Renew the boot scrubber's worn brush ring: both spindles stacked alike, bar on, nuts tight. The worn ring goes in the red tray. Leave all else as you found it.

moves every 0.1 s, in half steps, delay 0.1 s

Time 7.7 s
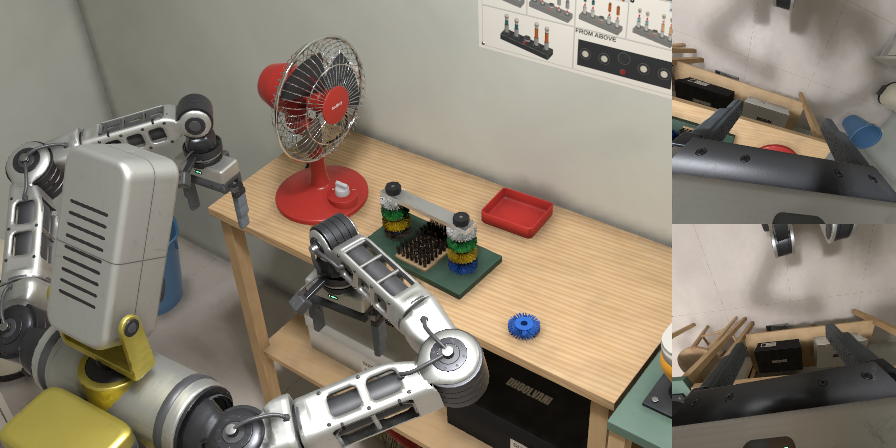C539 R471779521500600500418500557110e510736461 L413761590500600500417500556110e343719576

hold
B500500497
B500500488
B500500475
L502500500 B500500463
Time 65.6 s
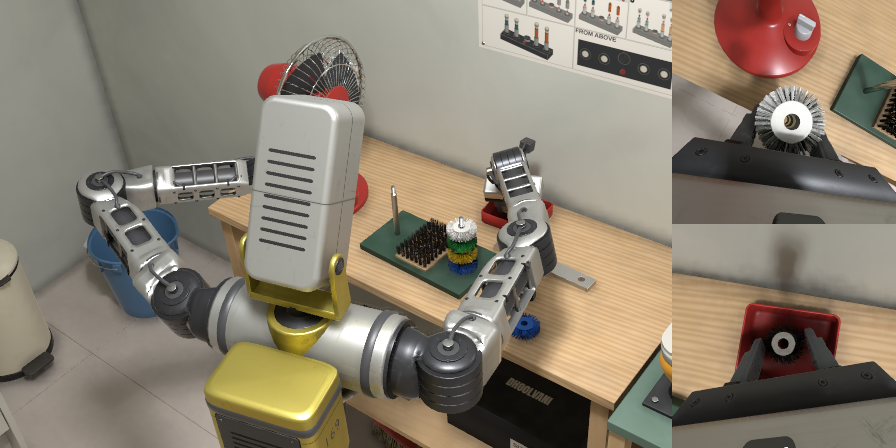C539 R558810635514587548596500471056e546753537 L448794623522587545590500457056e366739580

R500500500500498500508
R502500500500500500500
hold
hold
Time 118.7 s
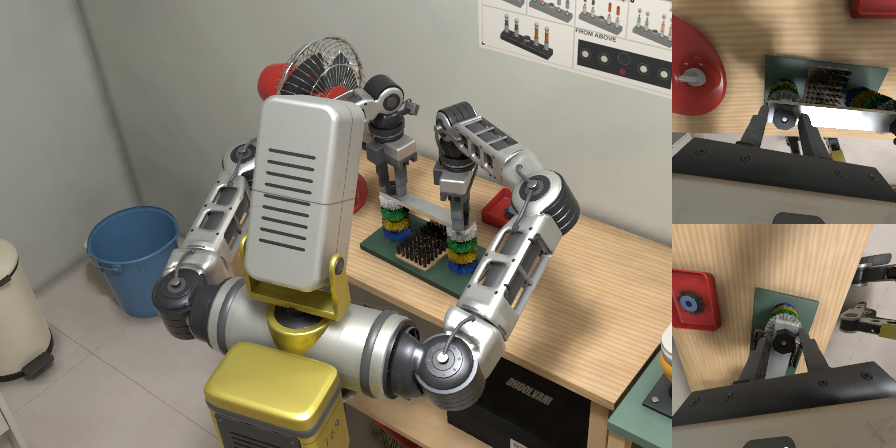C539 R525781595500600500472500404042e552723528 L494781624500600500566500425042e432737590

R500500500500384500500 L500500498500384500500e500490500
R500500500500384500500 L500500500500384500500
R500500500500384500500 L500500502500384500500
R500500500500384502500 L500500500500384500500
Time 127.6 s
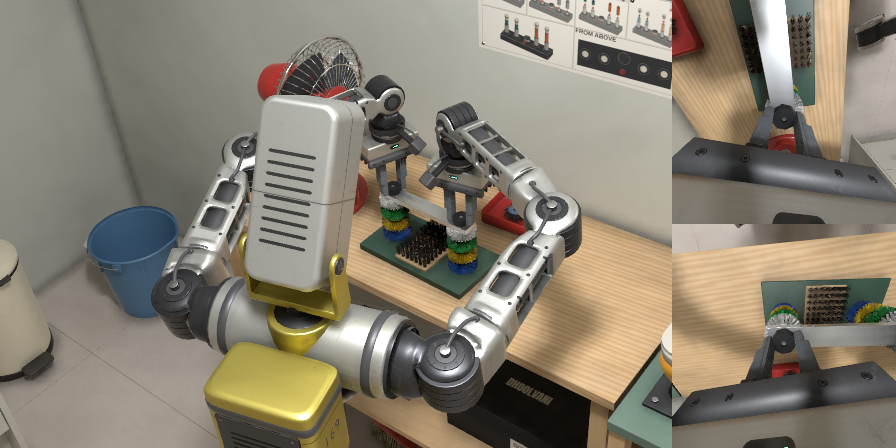C539 R525781595500600500421500562029e555735529 L494781624500600500406500466029e432733589

R500500500500616500500 L498500500500616500500
R500500500500616500500 L498500500500616500500
R500500500500616500500 L498500500500616500500
R500500500500616500500e498486498 L498500500500616500500e498500500
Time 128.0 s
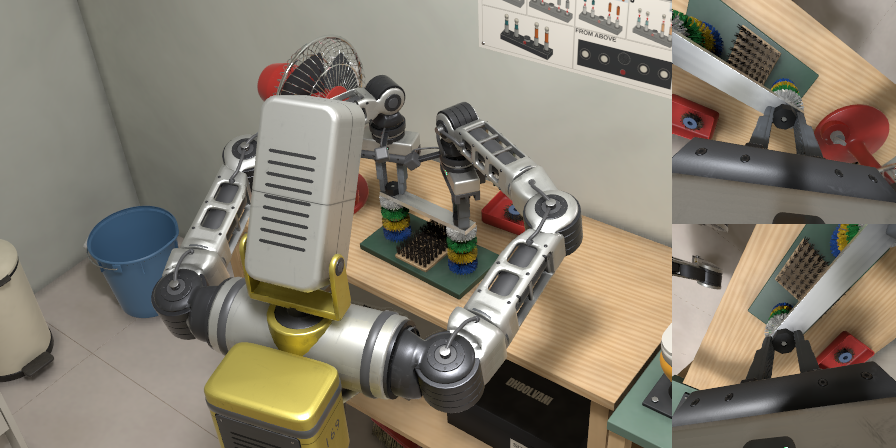C539 R525781595500600500495500600029e555734529 L495781624500600500413500549029e432734589

R500500500500616500500 L498500500500616500500
R500500500500616500500 L498500500500616500500
R500500500500616500500 L496500500500616500500
R500500500500616500500 L496500500500616500500e496502502
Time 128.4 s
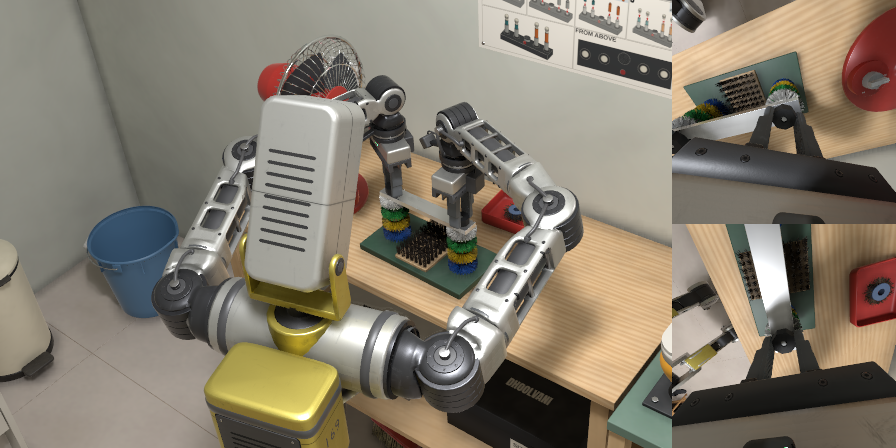C539 R525781595500600500572500569029e555732529 L495781624500600500480500598029e432735589

R500500500500616500500 L496500500500616500500
R500500500500616500500 L496500502500616500500
R500500500500616500500 L496500502500616500500e500502502
R500500500500616500500 L496500502500616500500
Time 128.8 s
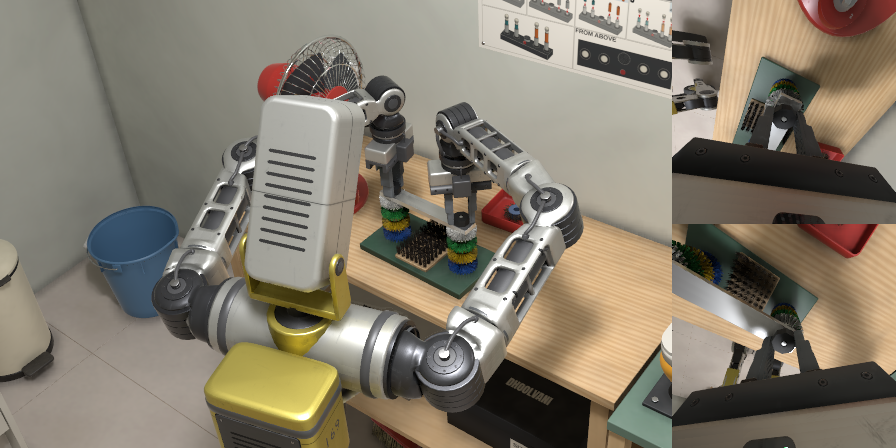C539 R525781595500600500600500491029e554730528 L495781624500600500561500579029e432736589

R500500500500616500500e496482496 L498500502500616500500
R500500500500616500500 L498500502500616500500
R500500500500616500500 L498500502500616500500
R500500500500616500500 L498500502500616500500e500500500
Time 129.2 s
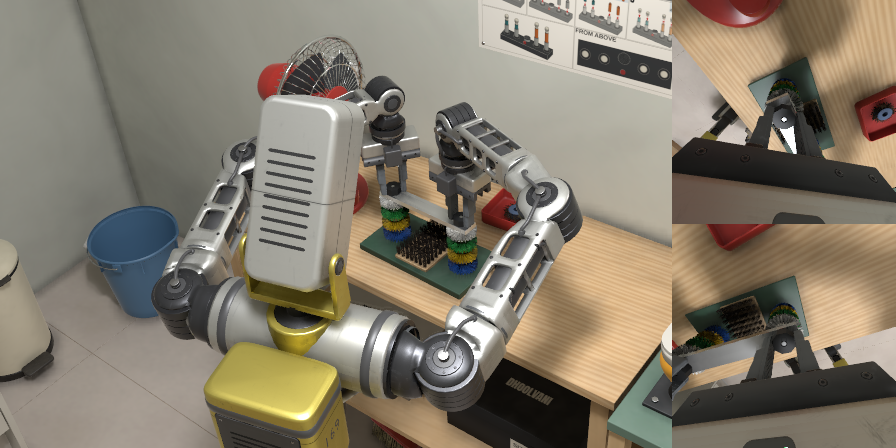C539 R525781595500600500558500419029e553727528 L494781624500600500600500506029e432737590

R500500500500618500500 L498500502500616500500
R500500500500610500500 L498500502500608500500
R500500500500568500500 L498500502500568500500
R500500500500524500513 L500500502500526500513
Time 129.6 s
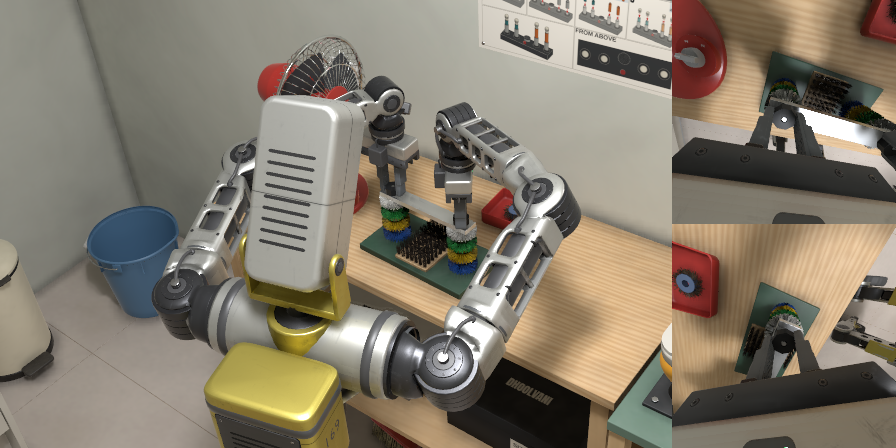C539 R525781595500600500478500402029e552725528 L494781624500600500571500430029e432737590

R500500500500504500500
hold
hold
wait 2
R502500500500456500500 L500500500500456500500
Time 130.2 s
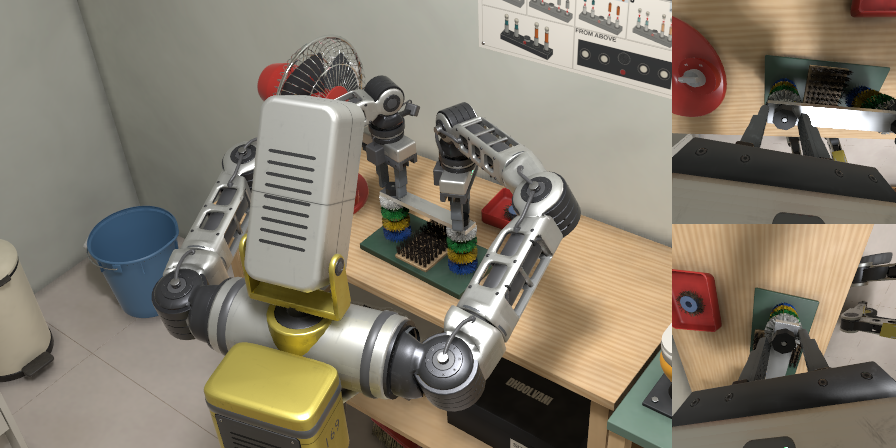C539 R525781595500600500467500405042e552724528 L494781624500600500563500422042e432738590

R502500498500414500500 L500500500500412500500e502492500
R500502500500396500500 L500500500498394500500
R498502500500394500500 L500498500500394500500
R500500500500394500500 L500500500500394502500
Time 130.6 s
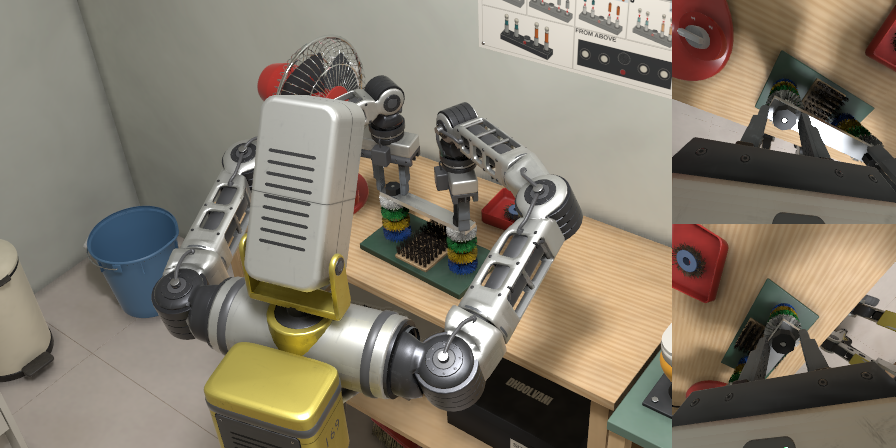C539 R525781594500600500517500401042e553726528 L494781624500600500593500463042e432737590

R500500500500394500500 L500500500500394500500e498492498
R500500500500394500500 L500500498500394500500
R500500500500394500500e502504500 L498500500500394500500
R502500500500394500500 L500500500500394500500
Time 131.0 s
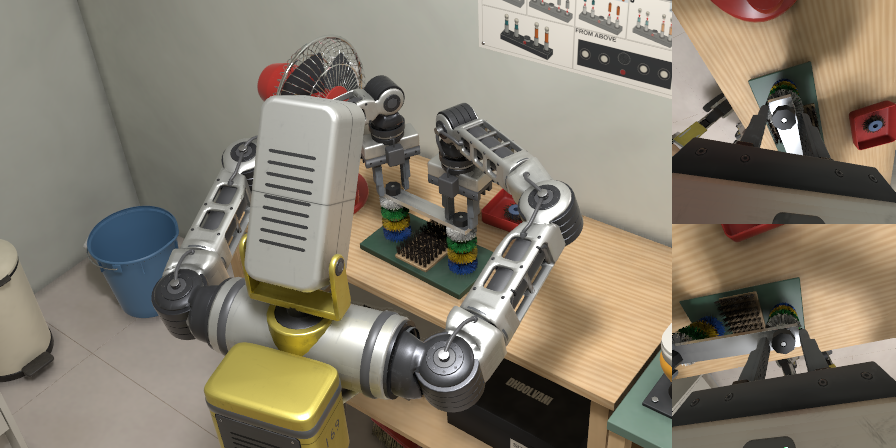C539 R525781594500600500582500442042e554729528 L494781624500600500592500539042e432736589

R500500500500394500500 L500500500500392500500
R500500500500394500500 L500500500500394500500e502494500
R500500500500402500500 L500500500500402500500
R500500500500438500500 L500500500500438500500
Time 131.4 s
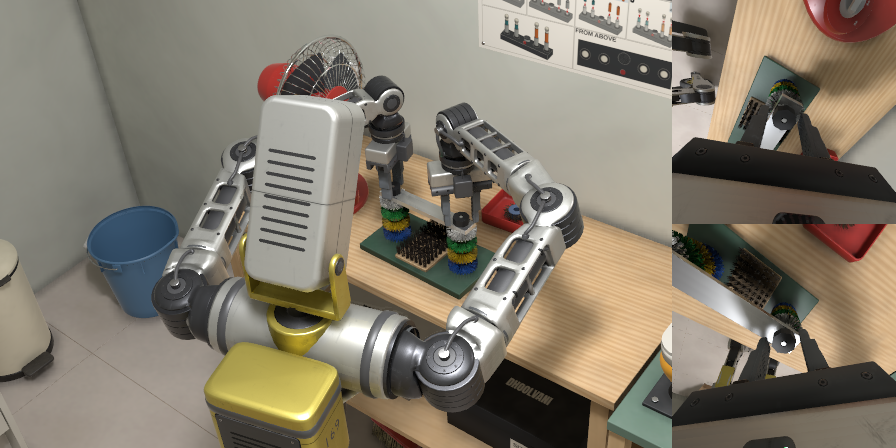C539 R525781594500600500599500517042e554730528 L494781624500600500537500593042e431735589

R500500500500476500460 L500500500500476500460
R500500500500496500460 L500500500500496500460
R500500500500500500471 L502500500500500500460
hold
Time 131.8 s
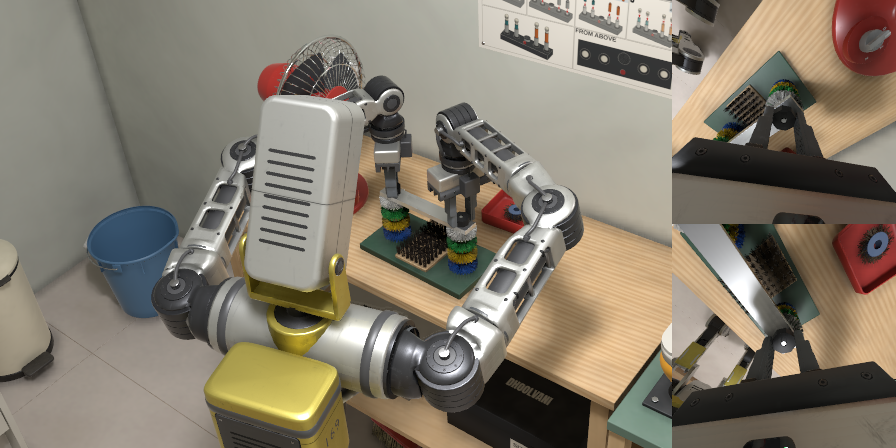C539 R525781594500600500590500544029e555731529 L494781624500600500510500600029e431735589

hold
hold
R500500500500550500500 L500500500500550500500
R500500500500598500500 L500500500500598500500
R500500500500618500500 L500500500500618500500e502500500
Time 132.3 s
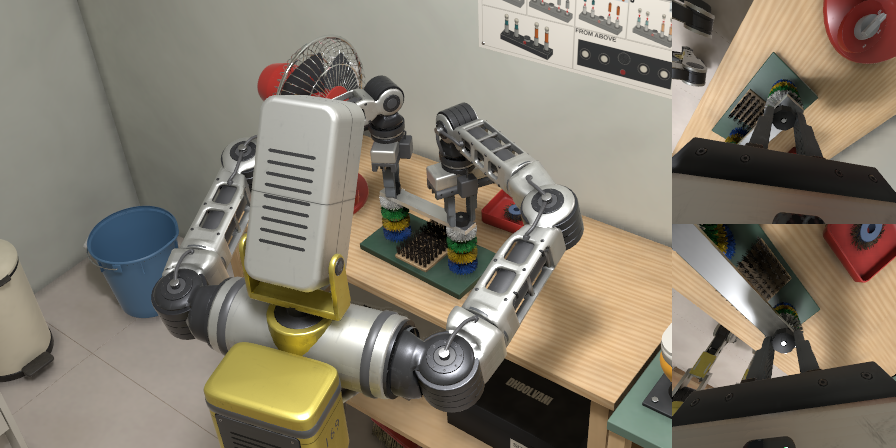C539 R525781594500600500598500521029e555731529 L494781624500600500533500594029e431735589

R502500500500618500500 L502500500500618500500
R502500500500620500500e496484498 L500500500500620500500
R502500500500612500500 L500500498500612500500
R502500500500572500500 L500500498500572500500
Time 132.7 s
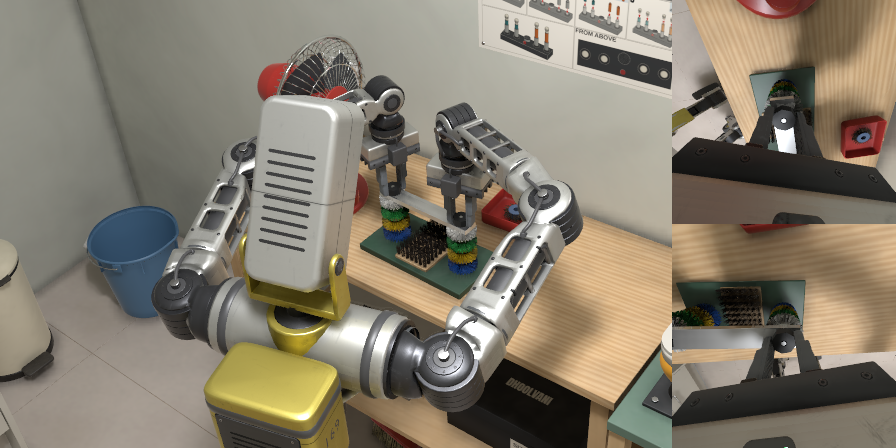C539 R525781594500600500579500439029e554729528 L494781624500600500593500536029e432736589

hold
L500500498498508500500
R502500500500504500500
hold
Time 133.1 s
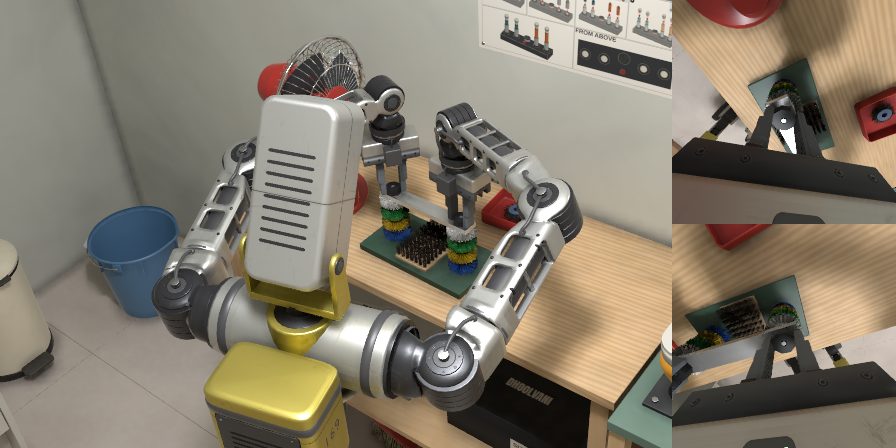C539 R525781594500600500566500425029e554728528 L494781624500600500599500516029e432737590

R502500500500504500517 L500500498500504500517
hold
hold
hold
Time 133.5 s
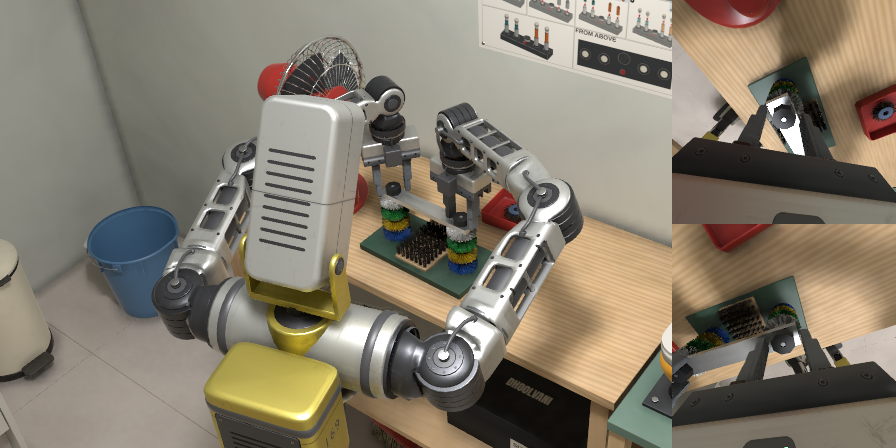C539 R526781594500600500565500424046e554728528 L495781624500600500599500515046e432737590

hold
hold
R500486500 L500486500
R498472496500500500534 L496472498500500500534
R488454477 L482454482
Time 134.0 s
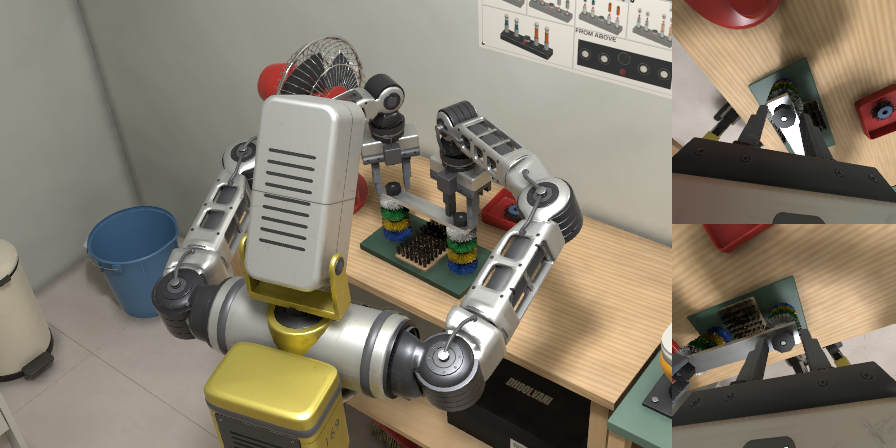C539 R526780594500600500564500424048e553727528 L494779624500600500599500515046e432736589

R476446454 L464444463e450466507
R461448429 L447446445e425466509
R454458414 L435458432e412476508
R456468420 L438470436e422484505
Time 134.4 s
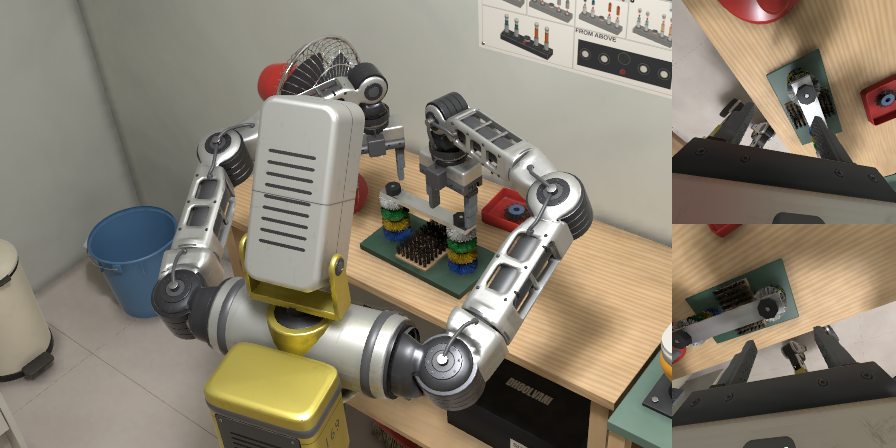C539 R521770585500600500565500424080e556721523 L488770617500600500599500515080e422730591

R464476433 L449476447
R476484454 L464484463498500502500
R485490471 L478490478
R493496487 L491496491
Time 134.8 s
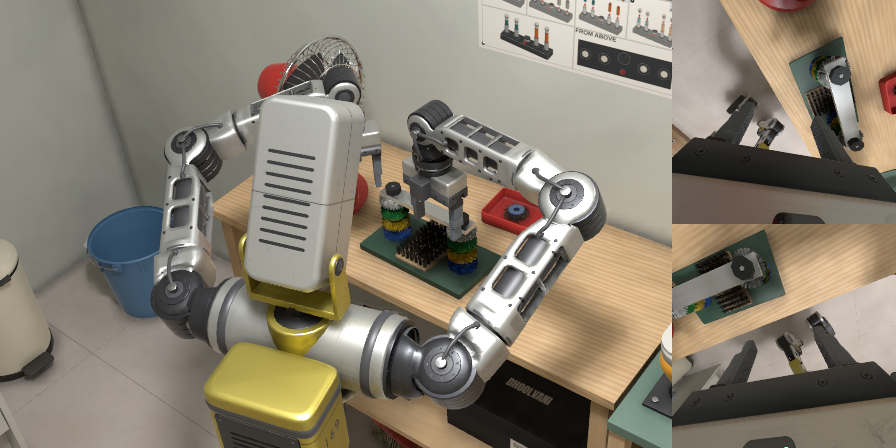C539 R512764570500600501564500424080e559716516 L476764605500600500599500515080e408728591

L498498496
hold
hold
hold
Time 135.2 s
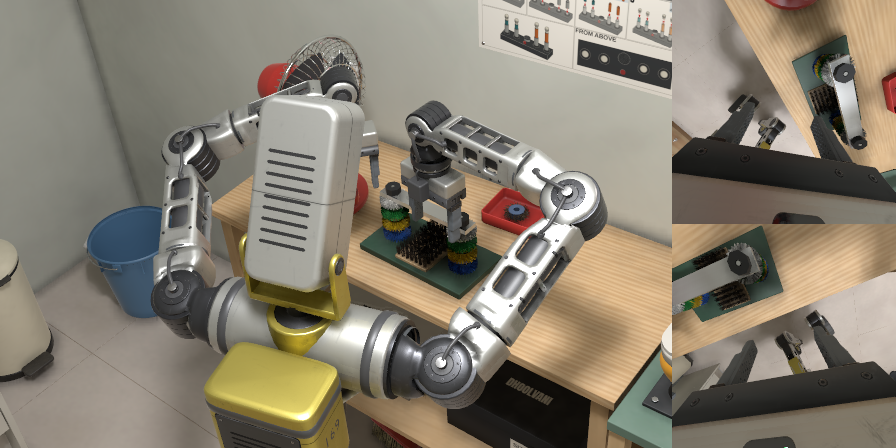C539 R512764569500600500565500424080e559716515 L475764604500600500599500515080e407728591

hold
hold
hold
hold
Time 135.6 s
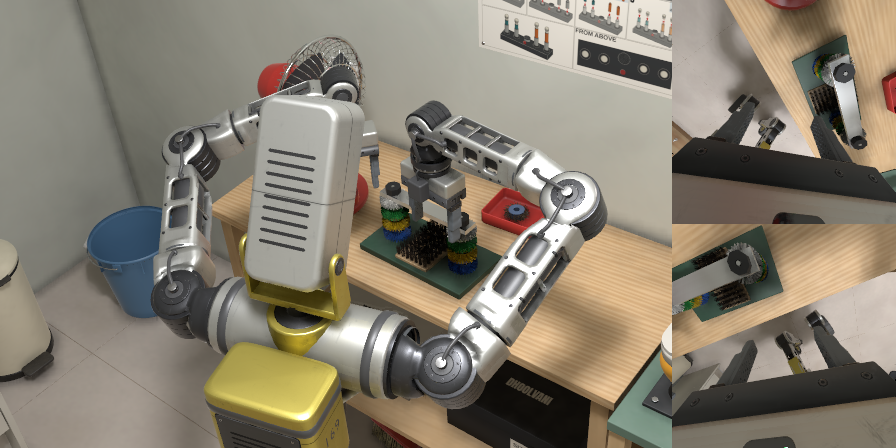C539 R512764569500600500565500424080e559716515 L475764604500600500599500515080e407728591

hold
hold
hold
hold
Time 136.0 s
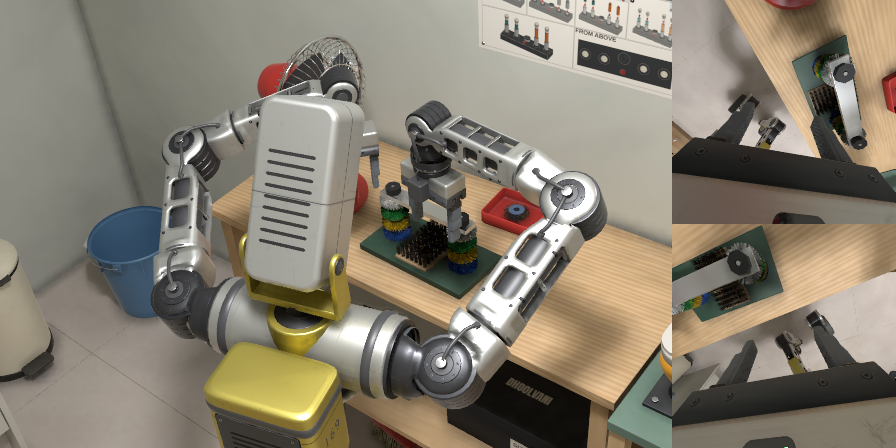C539 R512764569500600500565500424080e559716515 L475764604500600500599500515080e407728591

done
